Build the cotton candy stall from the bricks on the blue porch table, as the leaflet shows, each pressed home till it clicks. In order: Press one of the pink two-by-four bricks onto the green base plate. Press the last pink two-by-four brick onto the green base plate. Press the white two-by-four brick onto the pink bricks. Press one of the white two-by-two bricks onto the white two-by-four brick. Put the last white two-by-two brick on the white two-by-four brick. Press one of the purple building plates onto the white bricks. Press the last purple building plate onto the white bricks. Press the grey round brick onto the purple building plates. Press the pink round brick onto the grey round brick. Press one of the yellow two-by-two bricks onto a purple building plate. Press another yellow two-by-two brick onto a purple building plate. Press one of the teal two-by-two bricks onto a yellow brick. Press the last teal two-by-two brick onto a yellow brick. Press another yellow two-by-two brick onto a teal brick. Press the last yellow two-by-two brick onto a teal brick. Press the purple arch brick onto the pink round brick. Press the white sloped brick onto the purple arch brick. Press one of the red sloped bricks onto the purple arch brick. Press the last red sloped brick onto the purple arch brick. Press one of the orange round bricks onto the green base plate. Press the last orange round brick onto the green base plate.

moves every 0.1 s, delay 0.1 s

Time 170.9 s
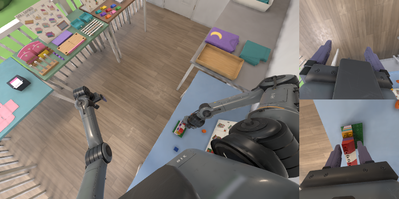C571 R569706273500600500583500444044e630592297 L398690311500600500585500553094e438632230

R509481506498505502500
R515488511496508503500
R521494515494512504500
R525504517494514505500
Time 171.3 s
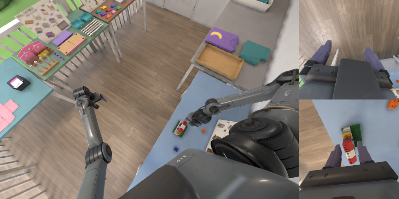C571 R574698277496600495577500436044e634580297 L398690311500600500585500553094e438632230

R526513517494514506500
R526523518494515507500
R526530519495515507500
R525534519496515507500
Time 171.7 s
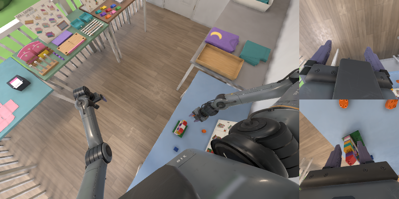C571 R586706285485598488560500420044e636572295 L398690311500600500585500553094e438632230

R525536519496515507500
R526537519496515508500
R524535518497514507500
R519527515498511505500
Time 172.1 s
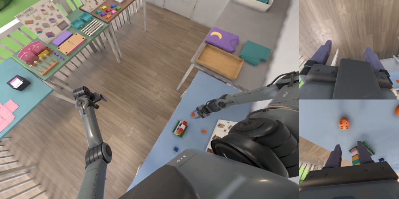C571 R597722293470595487540500408044e635581295 L398690311500600500585500553094e438632230

R513519511499508504500
R507510505
R502503501
R500500500500500500500
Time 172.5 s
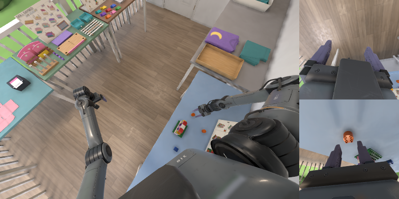C571 R602729297465593489531500405044e633589294 L398690311500600500585500553094e438632230

hold
R500500500
R500501500
R500507500
R500514500
R500518500
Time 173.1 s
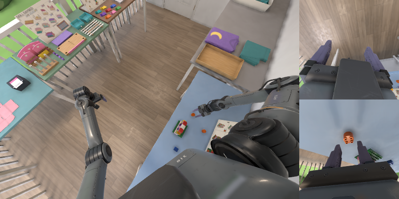C571 R602730297465593489531500405044e633590294 L398690311500600500585500553094e438632230

R500517500
R500513500
R500510500500500500460
R500505500500500500460
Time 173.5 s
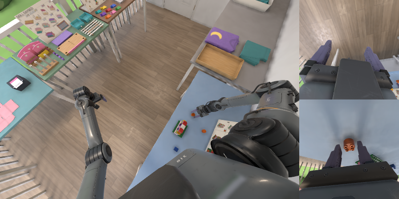C571 R602738297464593489531500405044e630597293 L398690311500600500585500553094e438632230

R500501500500500500460
hold
R500500500500501500469
hold
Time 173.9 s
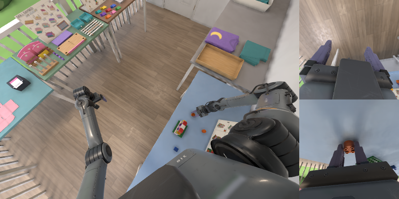C571 R602739297464593489531500405030e630598293 L398690311500600500585500553094e438632230

R500498499
R500489500
R500479500
R499476497500502500500
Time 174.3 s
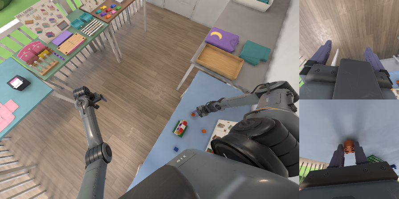C571 R602737297464593489530500405030e631596293 L398690311500600500585500553094e438632230

R495479491500506500500
R489486482500514500500
R484491474500521500500
R481495467500525500500
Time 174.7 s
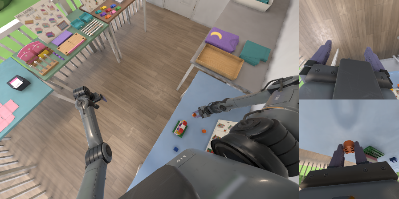C571 R601728294464593492523500403030e634587293 L398690311500600500585500553094e438632230

R479498464500527500500
R478500463500528501500
R479502463501528501500e498523488
R482504466501526500500
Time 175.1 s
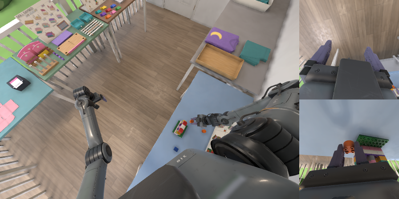C571 R590726277464593508478499402030e636590289 L398690311500600500585500553094e438632230

R484507472500523500500
R490511479500516500500
R494513488500509500500
R497509496
